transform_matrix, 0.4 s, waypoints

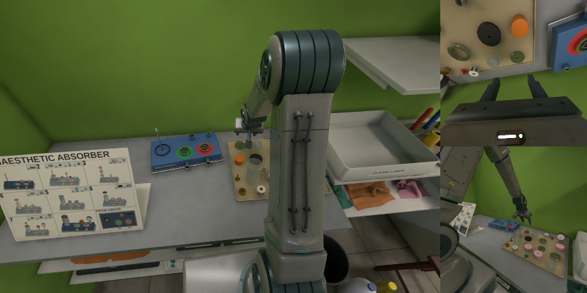R 610 -63 130, 50 -8 -86, 18 98 1, 61. Base. Camera 2 138 723, 67 -10 -73, -15 -99 0
matrix: -0.849 0.182 0.495 0.610 0.162 0.983 -0.085 -0.063 -0.502 0.008 -0.865 0.130; gripper: 0.061
base: 0.000 0.000 0.000

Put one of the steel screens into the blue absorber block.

matrix: -0.779 0.224 0.585 0.650 0.184 0.975 -0.127 -0.055 -0.599 0.009 -0.801 0.057
